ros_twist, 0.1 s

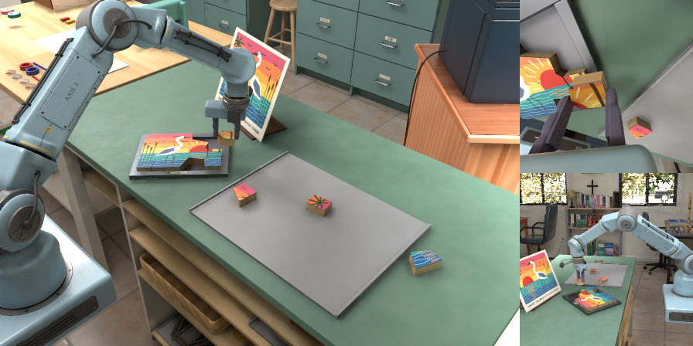R 655 23 85, -4 6 -100, 62 -78 -8, 44. Base. Camera -91 -781 754, 58 56 -59, 69 -73 -1

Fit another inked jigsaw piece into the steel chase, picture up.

twist: {linear: {x: 0.005, y: 0.123, z: -0.032}, angular: {x: 0.06, y: 0.05, z: 0.30}}
gripper: {position: 0.034}
cmd_vel: {linear: {x: 0.000, y: 0.000}, angular: {z: 0.00}}
